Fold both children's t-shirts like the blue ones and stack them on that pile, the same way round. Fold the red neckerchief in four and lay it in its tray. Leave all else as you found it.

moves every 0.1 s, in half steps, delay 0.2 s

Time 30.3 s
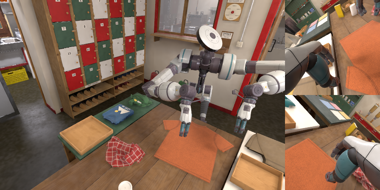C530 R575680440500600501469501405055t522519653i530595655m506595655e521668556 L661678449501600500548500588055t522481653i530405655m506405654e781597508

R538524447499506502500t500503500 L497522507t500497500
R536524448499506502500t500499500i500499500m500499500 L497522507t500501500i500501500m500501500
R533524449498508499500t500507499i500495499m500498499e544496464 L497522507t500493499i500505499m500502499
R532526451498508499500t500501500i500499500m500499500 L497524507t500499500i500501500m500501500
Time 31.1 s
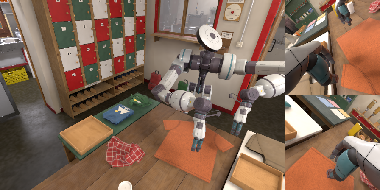C530 R589690419500600501460501408039t522528653i530587655m506588654e542668539 L660687452500600500549500587040t522473653i530413655m506412654e780599506

R525528463498506499500 L498528504
R524528465499506502500 L498528504
R521528466499508502500 L498530504500502500500
R521528467497508501500 L499530502e501520494
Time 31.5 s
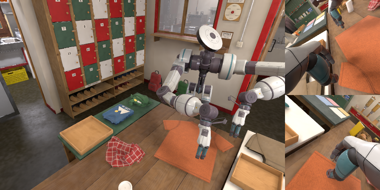C530 R595696410500600501455501411040t522527653i530588654m506588654e552668533 L660693453500600500549500587039t522472653i530412654m506412654e779601505

R519530471498506499500 L500530500e501520494
R518530473498504499500 L500532500e499514493
R515532476 L500534500
R515532476499502502500 L500536500
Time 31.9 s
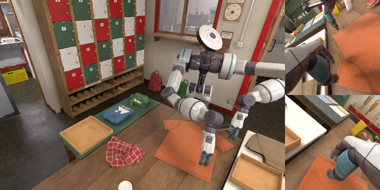C530 R600702403501600501451501413040t522527653i530588654m506588654e561668529 L660700453500600500550500586039t522472653i530412654m506412654e778604503

R511538479 L502542501
R513536480 L500544500
R509536484 L500544500
R508530486e512504497 L500538500
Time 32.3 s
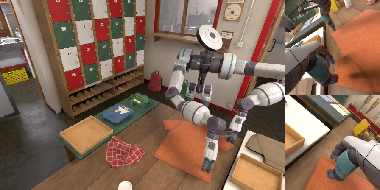C530 R602708398500600501450501414040t522527653i530588654m506588654e568668527 L660707453500600500550500586039t522472653i530412654m506412654e777607501

R503520493498500499500 L501526503
R504512495 L499516502
hold
L500502500
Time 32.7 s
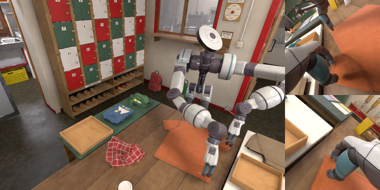C530 R604715395500600500450500414040t522527653i530588654m506588654e571669525 L660715453500600500550500586039t522472653i530412654m506412654e775610499

hold
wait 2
R500506500 L500504500
R503514499 L500514500
R506520496 L497520501
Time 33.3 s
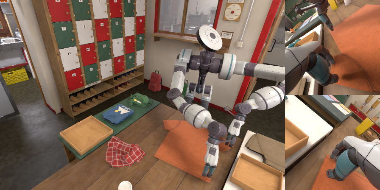C530 R604715395500600500450500414040t522527653i530588654m506588654e572669525 L660716453500600500550500586039t522472653i530412654m506412654e775610499

R507522494 L497522501
R506520496 L499518502
R503512499 L500514500
R500506500 L500508500
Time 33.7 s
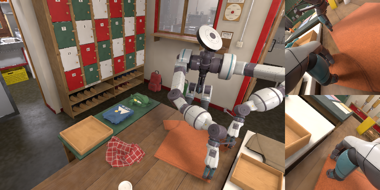C530 R605720395500600500450500414040t522527653i530588654m506588654e574670525 L659720453500600500550500586039t522472653i530412654m506412654e774612498

R497506501 L500506500
R499508502 L500506500
R500508500 L500506500
L500506500
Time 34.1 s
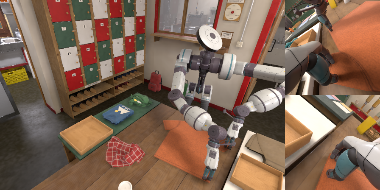C530 R605721395500600500450500414040t522527653i530588654m506588654e575671525 L659721454500600500550500586039t522472653i530412654m506412654e773613497

R500508500 L500508500
L500508500
L500510500t500501500
Ri500500501m500501500 Lm500499500
hold
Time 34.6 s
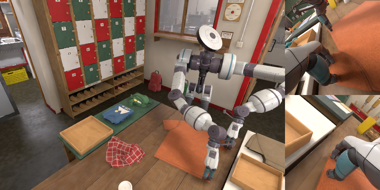C530 R606721395500600500450500414040t522528653i530588654m506588654e575671525 L659722454500600500550500586039t521472653i529412654m506412654e773613497

Li501499501
Rt499501500i501500500
hold
Rt500503500i500495500m500498500 Lt500498500i500502500m500502500
R500510500t500505500i500494500m500496500 L500508500t500495500i500505500m500504500
R499510502i500494500m500496500 Lm500504500
R501510503t500505500i500493499m500496500 L501508498i500505500m500504500
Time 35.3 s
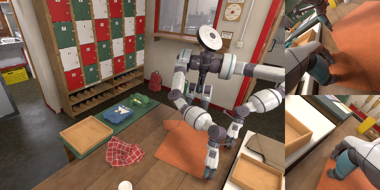C530 R606721395500600499450500414037t521529653i530586655m506588654e575671526 L659722454500600499550501587039t521472653i530413655m506413654e773613497

R501510503t500505500i500493500m500496500 L501508498t500496500i500506500m500504500
R503510503m500496501 Lt500496500i500506500m500504500
Rt500505500i500499500m500496501 L500508500t500496500i500506500m500504500
R500510504t500505500m500495500 Lt500496500i500507499m500504500
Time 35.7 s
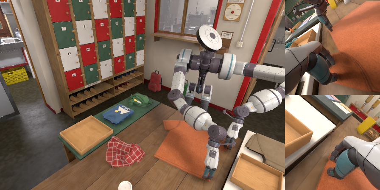C530 R606721395500600499450500414027t521534653i530580655m506582654e574672526 L659722453500600499550501586029t522467653i530418655m506418654e773613497

R500510504t500505500m500494500 Lt500496500i500507499m500504500
R501510503t500506500m500494500 L501508498t500496500i500506500m500504500
R501510503t500506500m500494500 L501508498t500496500i500505500m500504500
R503510503t500507499m500494499 Lt499495500i500505500m500504500
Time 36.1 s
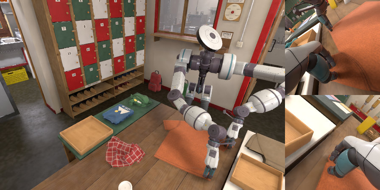C530 R606721396500600499450500414021t521537654i530580655m506578655e574672526 L659722453500600499550501586020t522463653i530424655m506422654e773613497

R501510503t500507499m500494499 Lt499495500i500506500m500504500
R501510503t500507499m500494499 Lt499495500i500507500m500505501
R501510503m500495500 Lt500494500i500501499m500505500
Rt500505500m500495500 L502510501t500494500m500505500
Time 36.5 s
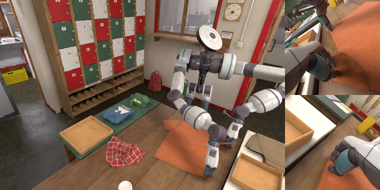C530 R607721396500600500450500414012t521543654i530580655m506571655e573672526 L659722453500600499550501586009t521458654i530429656m506428654e773613497

Rt500505500i500501500m500495500 Lt500494499m500506499
Rt500505500m500494500 Lt500494500m500505500
Rt500506500m500494500 Lt500495500m500505500
Rt501506498i500497499m500498499 Lt500495500i500499500m500505500
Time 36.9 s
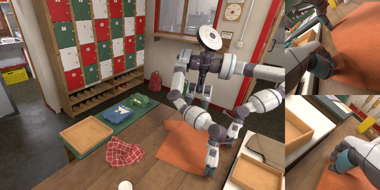C530 R607721397500600500450500414005t521547654i530580655m506566655e573673527 L659722453500600499550500586000t521452653i530429654m506434654e772613497

Rt502520493i500487497m500494497 L501508498t501494498i500501500m500501499
R500510500t504532486i499479494m501490494 Lt502481493i499510497m500506497
Rt504536483i499479492m501488493 Lt504469487i499519493m501510495
Lt504464483i499521491m501512494
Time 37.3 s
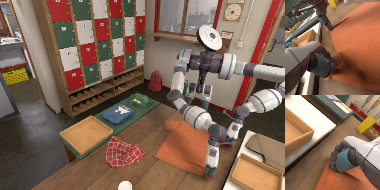C530 R607721397500600500450500414000t523553653i530573653m506564655e573673526 L659722453500600500550500586000t521450654i530429654m506436655e772613497

Lt504467484
hold
R501506498i500483493 L502506501
R500504500 L502500501
R498500499499500497500 L500490500
R496492500496500494500 L495474502501500498500
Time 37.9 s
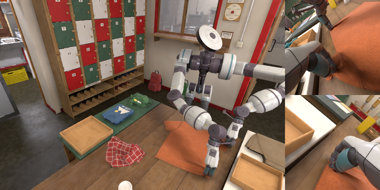C530 R607721397500600500450500414000t522554653i529572653m506564654e573673526 L659722453500600500550500586000t522446653i529433653m506436655e772613497

R494482504495500491500 L489458506499500497500
R491476507495500491500 L483446510497500497500
R486474507493500491500 L476444516497500497500
R483476508494500489500 L468448519
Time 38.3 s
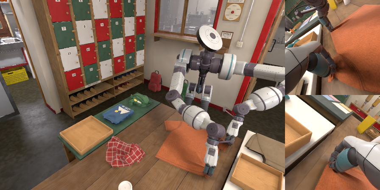C530 R606719397504600497450500414000t522554653i529572653m506564654e570674528 L657716453501600499550500586000t522446653i529433653m506436655e772610497

R478478510494500489500 L460452522500500496500
R477480512494500489500 L453458528498500495500
R475482513494500489500 L448460530498500495500
R472484514494500489500 L445466533498500495500e446474474
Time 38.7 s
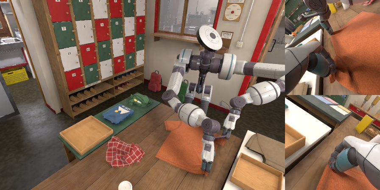C530 R603714399512599493450500414000t522554653i529572653m506564654e564676531 L651705458504600498550500587000t522446653i529433653m506436655e768604496

R470486515496500489500 L442474534
R470490515495500491500e460510526 L438482537499500497500
R470494515493500491500e461512529 L437488536497500497500
R469496517494500489500e463516530 L436496538498500495500
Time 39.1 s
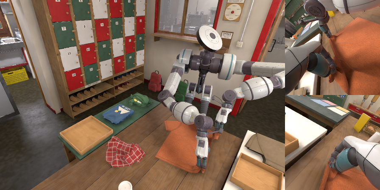C530 R597710402519598489449500414000t522554653i529572653m506564654e556679536 L639698465506600496550500587000t522445653i529433653m506436655e757598491

R471500518494500489500 L436504538
R470504515494500489500 L438510537499500497500e426512470
R471508516494500489500 L442518534497502497500e438548467
R472510514494500489500 L445526531497502497500e447568466
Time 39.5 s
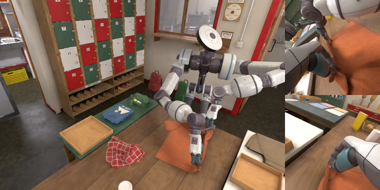C530 R591709405526595484449499414000t522554653i529572653m506564654e548682542 L625698473509599495550500587000t522445653i529433653m506436655e740594485

R477516514496500489500 L451534529499500497500e438556473
R478516510494500489500 L454538526499500497500e445554476
R480518511493500491500 L461542525497500497500e449564478
R483524510493500491500e488516517 L470548520497500497500e454558485
